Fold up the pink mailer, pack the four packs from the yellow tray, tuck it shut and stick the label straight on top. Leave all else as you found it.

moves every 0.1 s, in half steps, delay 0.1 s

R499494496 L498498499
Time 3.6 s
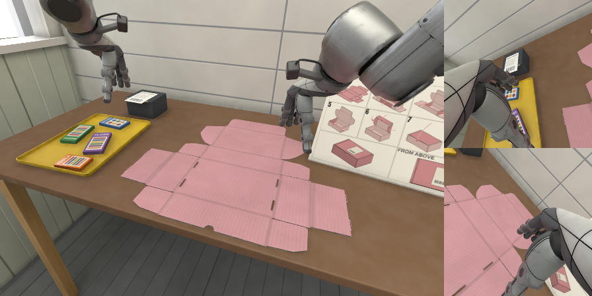C532 R541564368500600500493500600104t509490633i525612635m507613635r489613631e569450287 L434553402500600500507500400104t509510633i525388635m506387635r489387631e350490361

B500499496
B499497484
L501498496 B499495469
B498493455
B497491444
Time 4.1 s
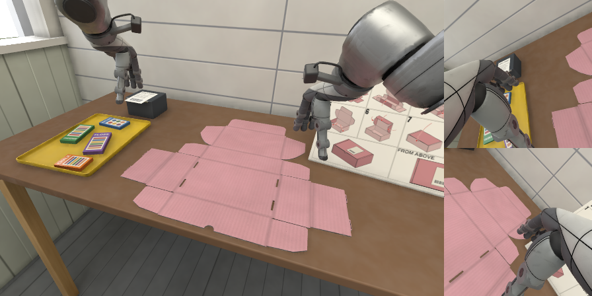C532 R548563362500600500498500600104t509490633i525612635m507613635r489613631e572450280 L442553401500600500502500400104t509510633i525388635m506387635r489387631e357490364

B497489436
B497488431
B497488430
B497489432
B497490439
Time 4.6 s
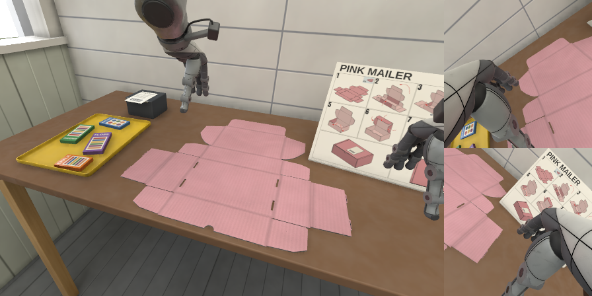C532 R578564327500600500522500598104t509490633i525612635m507613635r489613631e581450241 L485553390500600500478500402104t509510633i525388635m506387635r489387631e392490375

B498491449
B498493462
B499496477
hold
hold
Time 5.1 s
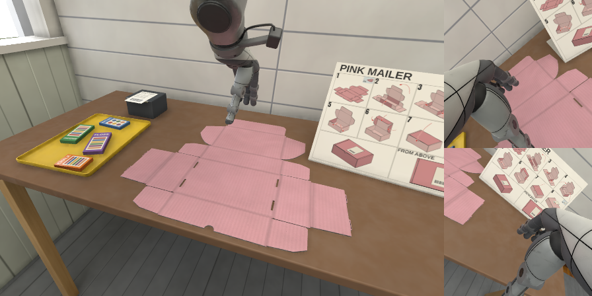C532 R594564297500600500538500592104t509490633i525612635m507613635r489613631e582450214 L513553376499600500462500408104t509510633i525388635m506387635r489387631e419490378

hold
hold
hold
hold
Ri498500500m499490500r500496501 L496498499
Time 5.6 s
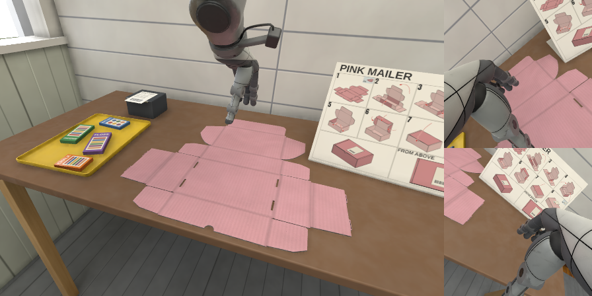C532 R593563298500600500538500592104t509490633i525612635m507613635r489613631e582450213 L512553376500600500462500408104t509510633i525388635m506387635r489387631e419490378

Ri495500500m498463491r499475498
Ri493500500m499441467r499439478
Ri494500499m501450450r500437450
Rm501474460r502462445
Rr502490464
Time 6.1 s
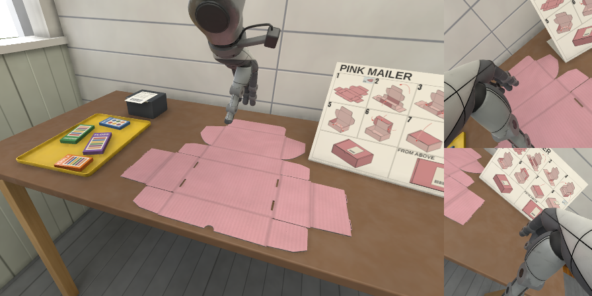C532 R593563298500600500538500592074t509490633i518609635m506550594r488546596e582450214 L512553376500600500462500408104t509510633i525388635m506387635r489387631e419490378

Rm501498493r501501488
Rm501499495r500500496
hold
Li498500500m499510500r500504501
Li495500500m499537491r499525499
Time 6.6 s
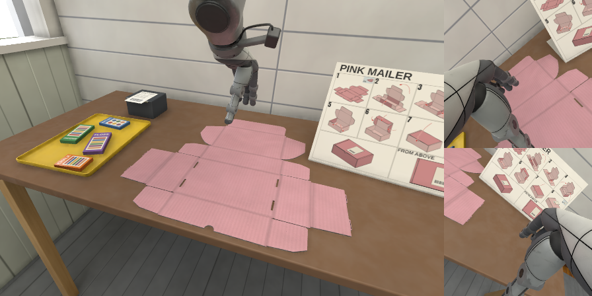C532 R593563298500600500538500592071t509490633i517608636m507547580r489543572e582450214 L512553376500600500462500408104t509510633i525388635m506388635r489387631e419490378

Li493500500m499558467r499561478
Li494500500m501550450r500563450
Lm501526460r502538445
Lm501507478r502510463
Lm501502492r501499488
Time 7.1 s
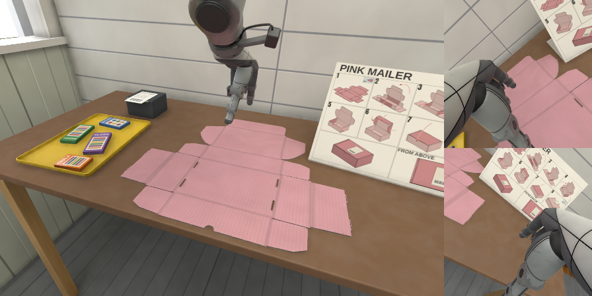C532 R593563298500600500538500592071t509490633i517608636m507547580r489543572e582450214 L512553376500600500462500408074t509510633i517388634m506452586r489457579e419490378

Lr500500496
Lm500500498
hold
hold
L497500497498500499500
L498504486492498494500
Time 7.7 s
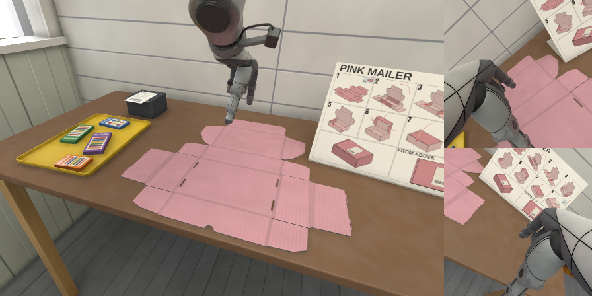C532 R593563298500600500538500592071t509490633i517608636m507547580r489543572e582450214 L512553376500600500462500408073t509510633i517388634m507453580r489457572e419490378

L500510471482494488500e494514500
L499516452468492482500e486516502
L498518436455488475500e471520506
L500512419441480469500e462528507
L500498404428472467500e454538505
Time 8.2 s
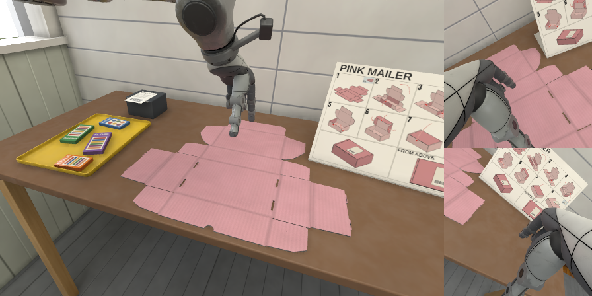C532 R593563298500600500538500592071t509490633i517608636m507547580r489543572e582450214 L513557363517595473468479408073t509510633i517388634m507453580r489457572e414493379

L500480398415464464500e445544503
R497494497 L499458401402456464500e436544502
L497432411388446466500e429550498
L495408433377438471500e421556493
L491392467366432476500e416558489
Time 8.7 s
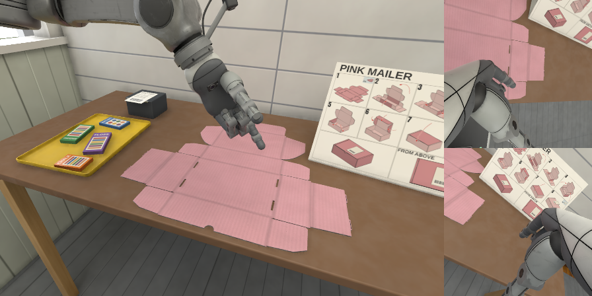C532 R593563298500600500538500592071t509490633i517608636m507547580r489543572e582450214 L516544335563533430485417447074t509510633i517388634m507453580r489457572e399504380

L484388509357426481500e412558482
L476394553351424487500e408556476
L462414592344422493500e406560469
L448448623341422496500e405562461
L431488638341422498500
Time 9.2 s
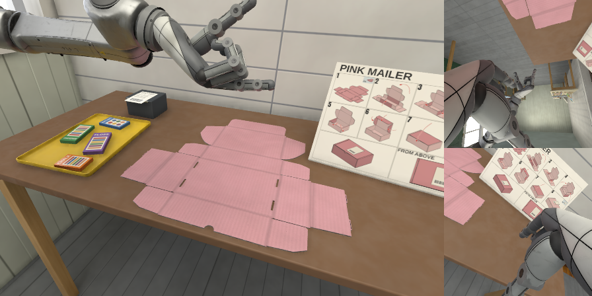C532 R593563298500600500538500592071t509490633i517608636m507547580r489543572e582450213 L511515350594467504472426561074t509510633i517388634m507453580r489457572e375515376

L416532643344422499500
L403568632348422500500
L391598612357422502500
L381620584368422503500
L374630553379424506500
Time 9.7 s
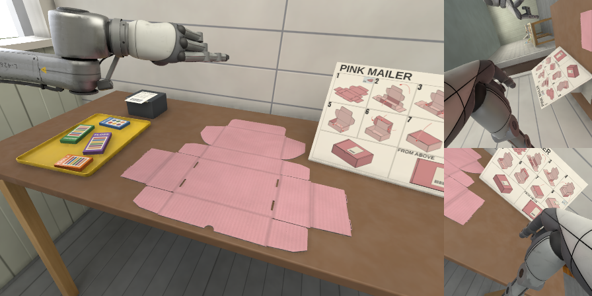C532 R593563298500600500538500592071t509490633i517608636m507547580r489543572e582450213 L486533388559538571420528552074t509510633i517388634m507453580r489457572e351523365

L374630526390426509500
L380622501403430511500
L387608484418438513500e454498470
L401590472433446513500
L414572469446454514500
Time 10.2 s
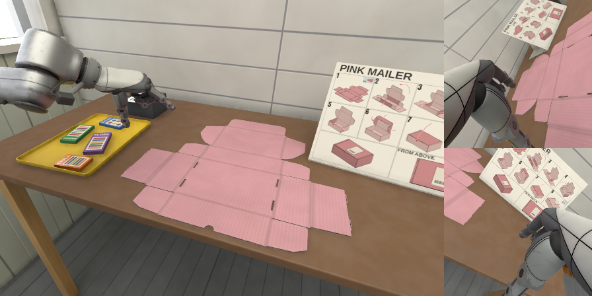C532 R593563298500600500538500592071t509490633i517608636m507547580r489543572e582450213 L452568389518593530412529463074t509510633i517388634m507453580r489457572e335526354

L431554470458464514500
L451536475470474511500
L470520484483484507500
hold
hold
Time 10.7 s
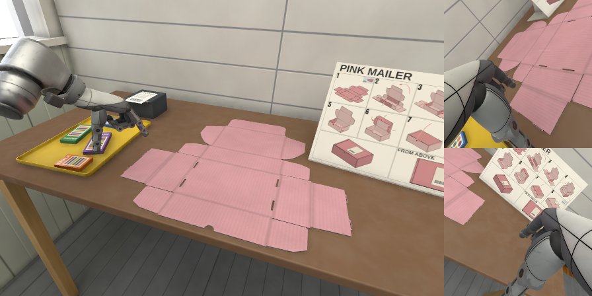C532 R593563298500600500538500592071t509490633i517608636m507547580r489543572e582450214 L438580382506600505423508436074t509510633i517388634m507453580r489457572e328526349

hold
hold
hold
L497498497
hold
hold
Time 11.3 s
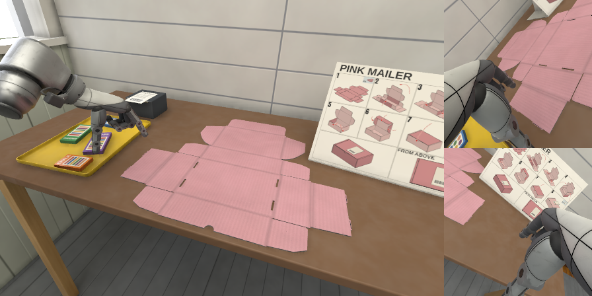C532 R593563298500600500538500592071t509490633i517608636m507547580r489543572e582450214 L438580382505600505423507436074t509510633i517388634m507453580r489457572e328526349

L498498499
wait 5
R501494498
R506492498501500498500
R512490497503502495500
R519490494505502495500e500514477
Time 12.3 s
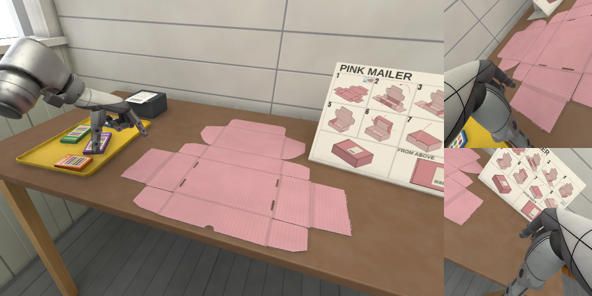C532 R594563298500600500538500592071t509490633i517608636m507547580r489543572e582450213 L438580382506600505423507436074t509510633i517388634m507453580r489457572e328525349

R524490495505502495500e500522471
R524490497505502495500e500526471
R525494499504500493500e501532468
R521500500504500493500e502542470
R514506506505500495500e505550474
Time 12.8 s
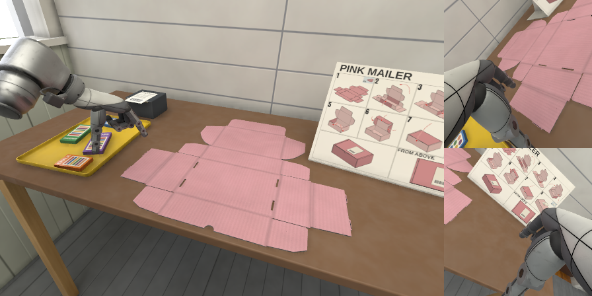C532 R602561298506600505539493592071t509490633i517608636m507547580r489543572e582457206 L438580382506600505423507436074t509510633i517388634m507453580r489457572e328526349

R505514511503496497500e507558479
R494520523504492499500e508566485
R484528532502490501500e510574499
R473532543501486502500e513576509
R457534554501482502500
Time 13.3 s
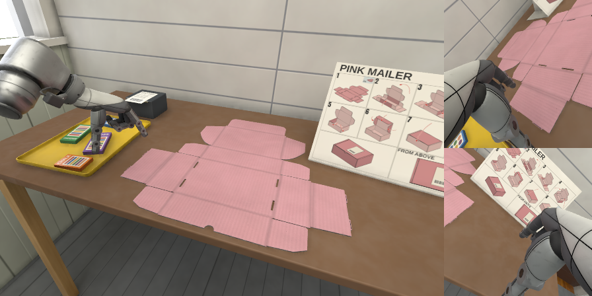C532 R602567303506600507535491593071t509490633i517608636m507547580r489543572e584473201 L438580382505600505423507436074t509510633i517388634m507453580r489457572e328526349

R445534562501478504500
R436530568501474504500e514570548
R429524570501470502500e513562552
R424520570499470502500e513552559
R423516566499470502500e510546564
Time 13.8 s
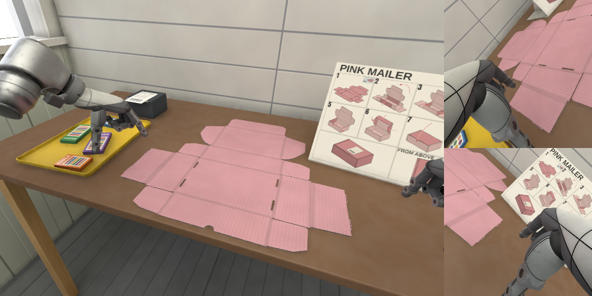C532 R585577323501600508510492599071t509490633i517608636m507547580r489543572e587492212 L438580382505600505423507436074t509510633i517388634m507453580r489457572e328525349

R423510559500468500500
R429506551500470500500
R437502543500474500500
R447498534500480500500
R461498524500484500500
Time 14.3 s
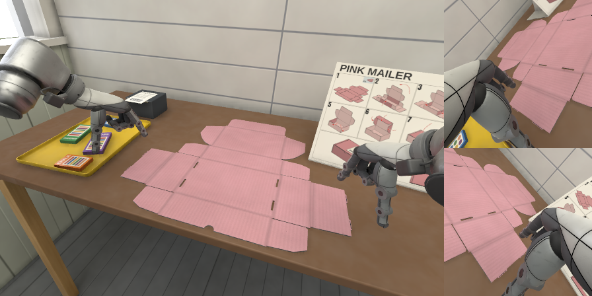C532 R566580338499600507483493598071t509490633i517608636m507547580r489543572e589500228 L438580382505600505423507436074t509510633i517388634m507453580r489457572e328525349

R475498513500490500500
R487498506
R496498501502498499500
R499498498
R499498498500500500500
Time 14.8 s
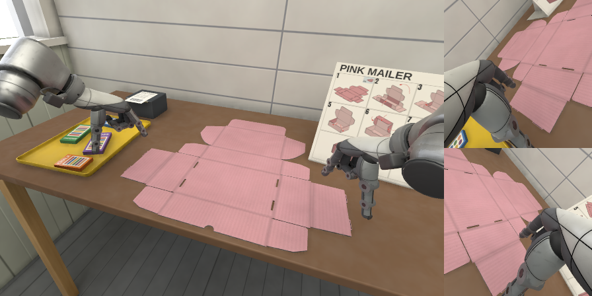C532 R562580341499600507476493597071t509490633i517608636m507547580r489543572e590502233 L438580382506600505423507436074t509510633i517388634m507453580r489457572e328525349

R498498499
hold
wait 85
R479504514500486500500t500503501i499502500 L517504480498500499500t500497501i499506501
R459510531500472500500t500505501i499499500 L537512462496500495500t501493501i499509501
R444514545498462499500t500512503i500492502m500500498r500501498 L547516455496500495500t502490501i500511501
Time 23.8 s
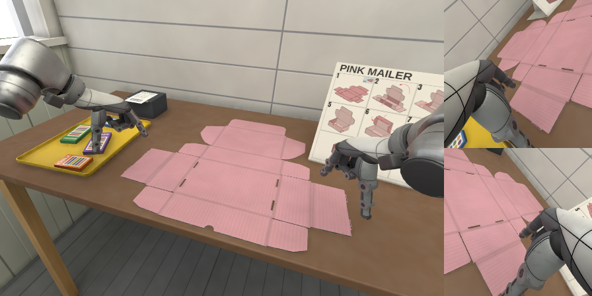C532 R560581342498600507472493596071t509490633i517608636m507547580r489543572e590502235 L440580380506600504423507436072t509510633i517389635m507453580r489457572e329527349

R433516550497456497500t500502501i500498501m500501500r500500499 L549514453496500495500t502489500i500511500
R428516554498454499500t500498499i500503499 L548514451496498493500t501491500i500511498
R428516554498452499500r500500501 L548516451498498492500t502491498i500511494e538546489
R430516553498452499500i500504499 L548516451498500492500t502491494i500510491e541542490
R428516554498452499500 L548514451496500493500t502490491i500509490e542546486
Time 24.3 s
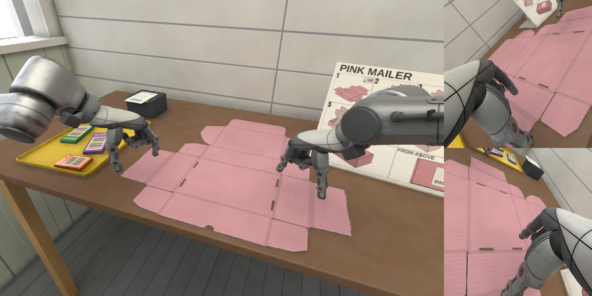C532 R543586356498600504436496577065t509495634i516605636m507547580r489543571e588501260 L454585367512599501424509435047t511494634i516409633m507453580r489457572e340540346

R428516554499452496500 L548514451496500493500t503490490i500504495
R431516551499456498500 L548516451496500493500t501496495i500504497
R443520539498466499500 L548516451496500495500t501498497
R458526527499476498500 L549514453496500495500t500499499
R473532514500488500500 L550514450496500493500i500501500
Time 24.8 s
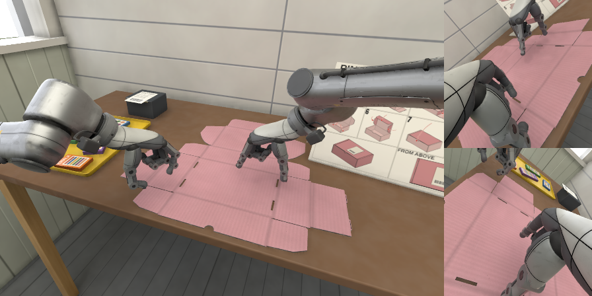C532 R526591369498600501412497547068t509493634i516608635m507548580r489544571e577507286 L466589356517598497425511435030t514482623i516418624m507453580r489457572e352553340

R483536505 L548514451496500493500t501497499e543532475
R492532500 L547514453498500492500t500498501i501503500r500500499e541528478
R498524499 L542512459498500494500t500493500i501508498m500500497r500500497
R499522498 L524506474499500496500t500499500i500499500m500501500r501500500
R499522498 Li499497501m500500501r500500501
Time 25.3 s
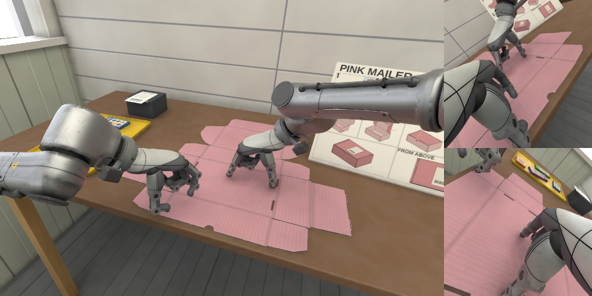C532 R521600372498600500408498540068t509493634i516609635m507548580r489544571e572514290 L480593343523597494426514434026t515480623i517421623m507453580r489457571e363562333

R501524498 L500500500
Rt500503501
hold
Rt500504501
Rt500505501
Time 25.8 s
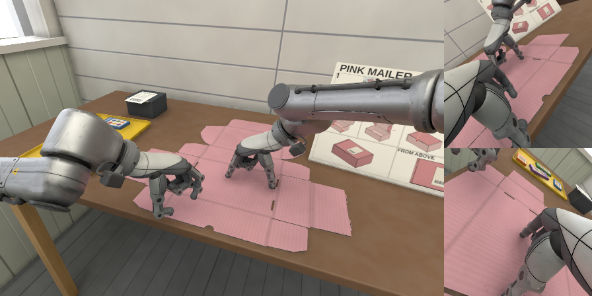C532 R520601373500600500408499540071t509491633i516609635m507548580r489544571e571514291 L482593341524597494426514434026t515479622i517420624m507453580r489457571e364563332

Rt500509502i500495501m500499499r500500499
Rt500514503i500490503m500500496r500500497 L502500501
Rt500516503i500487503
Rt500513502i500490502m500500496r500500497
Rt500510502i500493502m500500497r500500497
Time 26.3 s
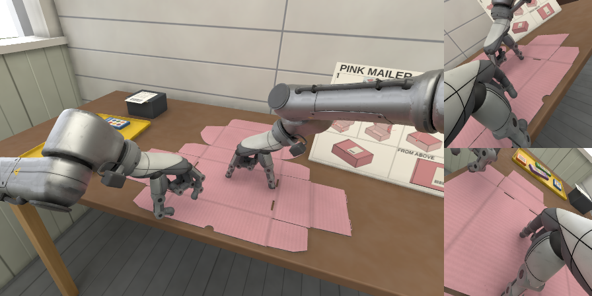C532 R520601373499600500408499540069t509492634i516608636m507548576r489544569e571514291 L482593341524597494426514434026t515479622i517420624m507453580r489457571e364563333

Rt500514502i500491502m500500497r500500497
Rt500518503i500487503m500500497r500501497
R505522496501498502500t500519503m500500497r500501497 L502508501
Rt500518503m500500497r500501497 L503522503
Rt500518503m500500497r500501497 L501532504
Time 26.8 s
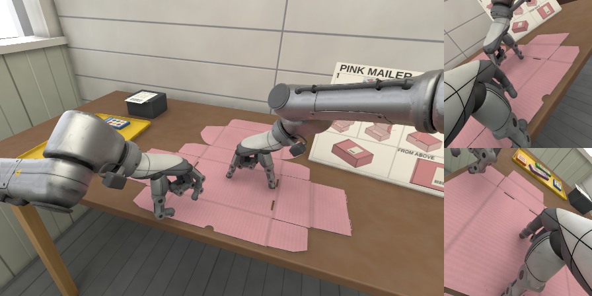C532 R520601373499600501408499540069t509492633i516607636m507547572r489545564e571514291 L482595341524597494426514434026t515479622i517420624m507453580r489457571e364563332

R503522497t500518503m500501497 L501532502
Rt500518503r500501498 L501530502
Rt500519503i500486503 L501526502
Rt500519503i500485503r500501499 L501518504
Rt500520503 L502510508
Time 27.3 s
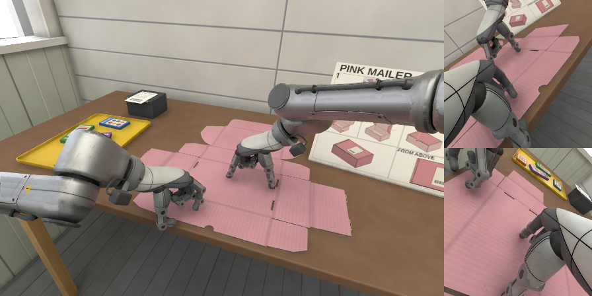C532 R520601373500600501408499540069t509492634i516606636m507548568r489546560e572514291 L483603341524597494426514434026t515479622i517420624m507453580r489457571e364565329

Rt500520503 L503504512
Rt500520503i500485503 L504502513
Rt500520503 L503498512
Rt500520503 L502492506
Rt500520503 L498492501
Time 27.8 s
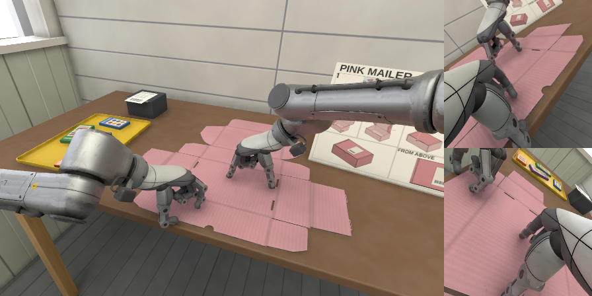C532 R520601373499600501408499540069t509492634i516606636m507548568r489547560e571514291 L483603344524597494426514434027t515480622i517420624m507453580r489457571e365564330

Rt500520503 L495494491e496498501
Rt500520503 L497502488e496500499
Rt500520503 L500510494
Rt500520503 L502510499
Rt500520503 L502504506
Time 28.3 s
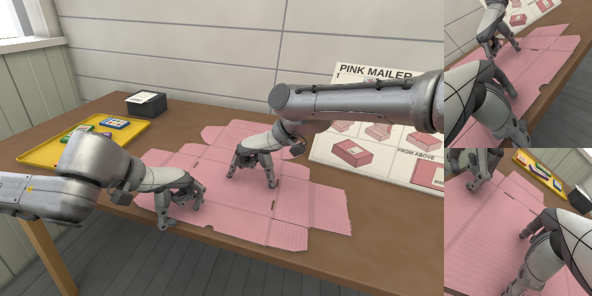C532 R520601373499600501408499540069t509492634i516606636m507548568r489547560e572514291 L483603342524597494426514434026t515479622i517420624m507453580r489457571e364565330

Rt500520503 L503502510
Rt501520503 L503502512
Rt501520503 L503498510
Rt501520503 L502488506
Rt501520503 L502478506
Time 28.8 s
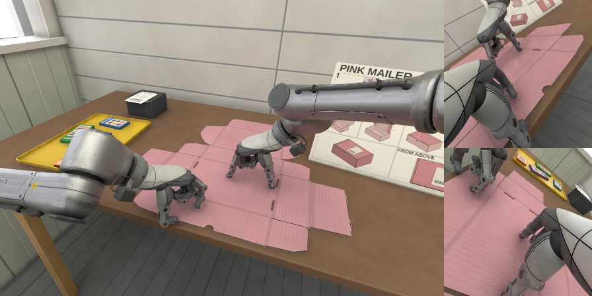C532 R520601373499600501408499540068t509492634i516606636m507548568r489547560e571514291 L483603344524597494426514434026t515479622i517420624m507453580r489457571e364564331

Rt501520503 L502472506
Rt501520502 L503470510t500498500
Rt501520502 L504466513
R503522495t501520502 L507462517
Rt500519502i501486502 L509462523t501496499e512480534
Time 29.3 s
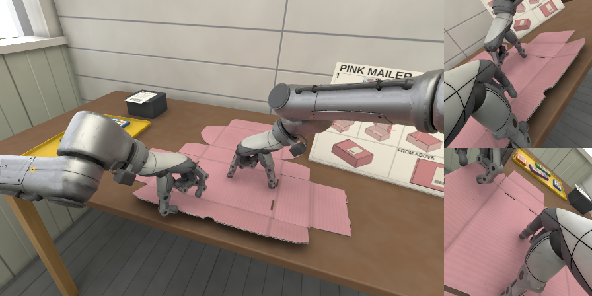C532 R520601373500600501408499540068t509493633i516605636m507548568r489547560e572514291 L484596345524597494426514434028t514481623i517420624m507453580r489457571e365563334

Rt500517502i501488502 L510462526t501495498
Rt500515502i501490502 L511466532t501493498
Rt500511502i501492502 L513472538
Rt500509502i501495501 L514476542t501492498
Rt500507502i501497501m500500501r500499501 L515486544t502491498
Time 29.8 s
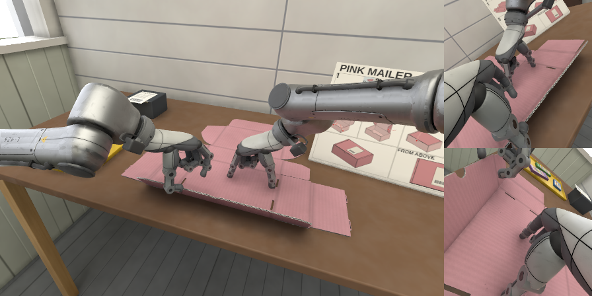C532 R520601373500600501408499540068t509493633i515606636m507548568r489547560e572514291 L486587352524597494426514434030t514483623i517420624m507453580r489457571e368558342

Rt500508502i501497501m500499502r500499502 L515496544500500500500
Rt500512502i501494501 L512500534t501492500
Rt500516502i501489502m499500500 L505502517
Rt500518502i501487502m500501499r500501499 L502502506
Rt500514502i501490502m500501498
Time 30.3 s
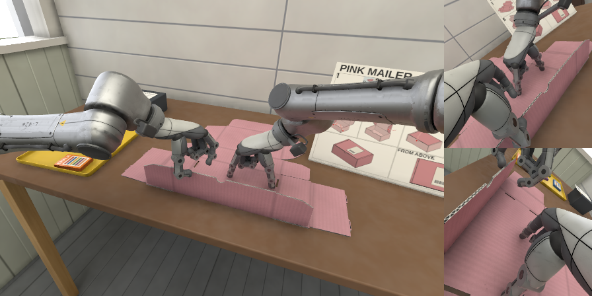C532 R520601373499600501408499540067t509493634i515606636m507548570r489546562e572514291 L489585361524597493426514434024t515476621i517420624m507453580r489457571e371554347

Rt500510502i501494502
Rt500507502i501497501m500500501 L505506509t500498500
Rt500505501i501498500m500499502r500499502 L507514519
Rt500504501i501500500m500499504r500498503 L510520528t500499501e507492510
Rt500508501i501496501m500499504r500498504 L512522536
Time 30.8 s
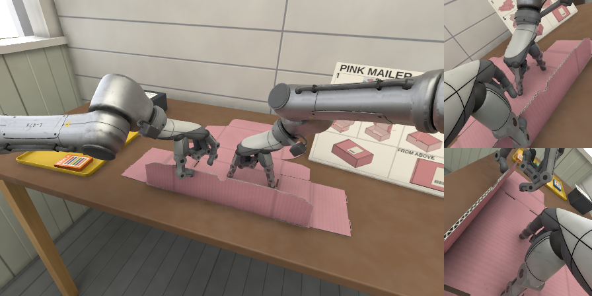C532 R520601373500600501408499540067t509493634i515605636m507548570r489546562e572514291 L490587363524597493426514434024t515477622i517420624m507453580r489457571e371554347

Rt500514502i501491502m500500502r500499501 L512524540t500499501
Rt500518502i501488502m500501498r500501499 L512526542t500499500
Rt500517503m500500497r500501497 L500516523
Rt500516503i501490502m500500497 L476496488
Rt500516503m500500498r500501498 L455488465t500501500
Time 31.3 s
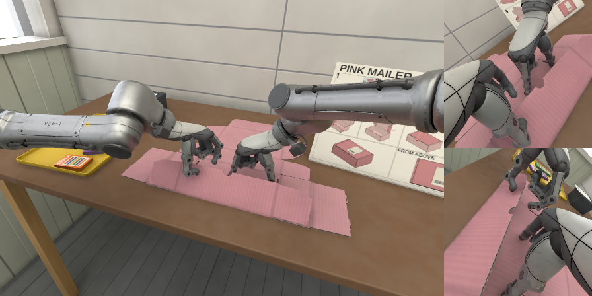C532 R520601373499600501408499540066t509492633i515603637m507548570r489546562e572514291 L491591371524597493426514434024t515477622i517420624m507453580r489457571e373553349

Rt500516502m500501498 L446494457502500499500
Rt500518502i501489502r500501499 L447502461510502497500
Rt500520502i501488502 L455508467521502492500e443518454
Rt500519503 L461510474526502490500e447522445
Rt500518503i501489502 L466510476526504490500t500501500
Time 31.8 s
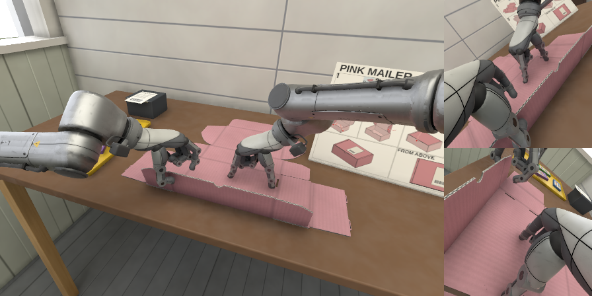C532 R520601373499600501408499540067t509493633i515603637m507549568r489547561e572514291 L478591361528596504426524437025t515478622i517420624m507453580r489457571e359556340

Rt500517503i501491502 L474508481521504492500
Rt500516502
Rt500517503i501490502
Rt500517503i501489502
Rt500517503
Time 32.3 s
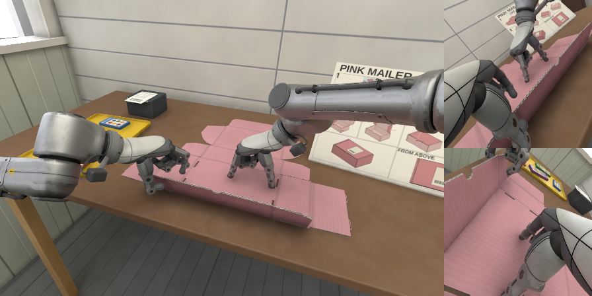C532 R520601373499600501408499540067t509493634i515603637m507549568r489547561e572514291 L474592359532594514427534441026t515479622i517420624m507453580r489457571e352560331

Rt500518502
Rt500520502i501486502
Rt500521502i501485502 L499502498
Rt500520502i501485502
Rt500517502i501487502
Rt500513502i501492502
Rt500509502i501495501
Rt500506501i501498500m500500501 L499498498t500501500i500498500
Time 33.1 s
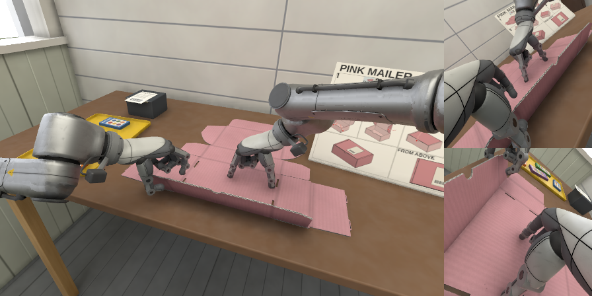C532 R520601373499600501408499540067t509494634i515604636m507549568r489547561e572514291 L474592358532594514427534441026t515479622i517420624m507453580r489457571e352560330

Rt500506501m500499502r500499502 L489482491506502498500t499505502i500495502
Rt500505501i501499500m500499503 L474466482511506495500t498508506i500492506
Rt500504501i501500501m500499503r500498503 L461450474515508494500t498511509i500491508
Rt500503501i501501501m500500504r500499503 L454446470517510493500t497512508i500493507
Rm500500504r500499504 L465474487516508489500t499506505i500495505
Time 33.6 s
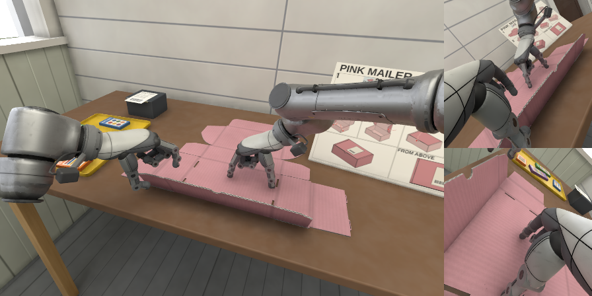C532 R520601373499600501408499540067t509493634i516605636m507547571r489545563e572514291 L467583354536591521425542448041t512489630i516410631m507453580r489457571e345558327

Ri501501500m500500504 L479512508513506488500
Rt500505501i501500500r500499503 L492540523511504488500t500499500e483512455
Rt500510501i501495501r500500501 L501552531507502490500t500499500e499520454
Rt500516502i501488502m500500498r500500498 L504554534505504490500e509522460
Rt500515502i501489502m500500497 L504544536504512491500
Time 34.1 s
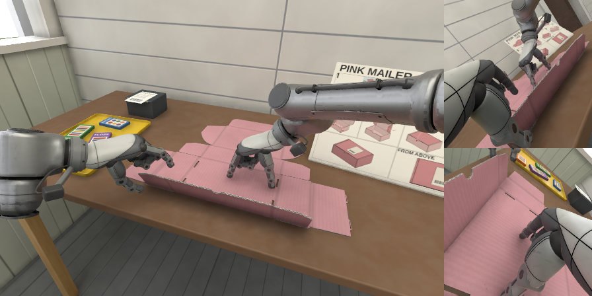C532 R520601373499600501408499540067t509493634i516606636m507547576r489544567e572514291 L464589358546584528428554457046t512492633i516406635m507453580r489457571e337559317

Rt500511502i501492502m500500497r500501497 L510516543503528495500
Rt500508501i501495501m500500497r500501497 L516490549501544498500
Rt500506501i501497500m500500497 L525476545503552497500
Rt500507502i501497501m500500499r500500499 L535472534508552498500
Rt500510502i500497501m500500499 L545472520508550498500
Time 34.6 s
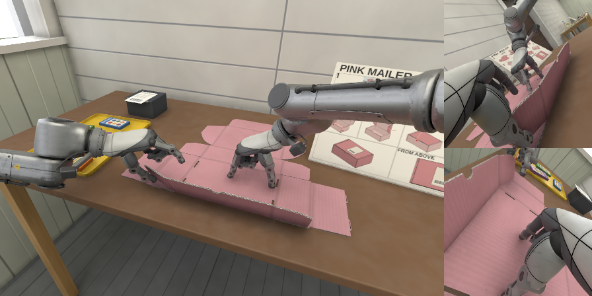C532 R520601373499600501408499540067t509492633i516603637m507548571r489545563e571514291 L469590369557581513420559485047t512493633i516406635m507453580r489457571e339551333

Rt500510502 L555474511504550501500t500498500
Rt500514502i501492501m500501499r500501499 L561480501497546503500
Rt500516502i501489502m500501498 L563486494490538507500
Rt500516502r500501498 L563494488480530510500t501496500
Rt500512502i501492502m500500498 L562504482470524513500
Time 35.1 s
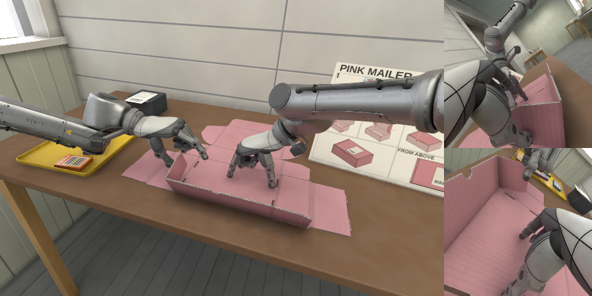C532 R520601373499600501408499540067t509493634i516605636m507549569r489546562e572514291 L484585369556582488420558517048t511494633i516406635m507453580r489457571e355536358

Rt500509502i501495501m500500499 L555514476470516517500
Rt500507502i501497501m500500501r500500501 L549522469472510518500
Rt500511502i501494501 L536528460478506517500
Rt500514502i500491501m500500501 L524524462485504515500
Rt501518502i501487502m500500499r500500499 L509488495
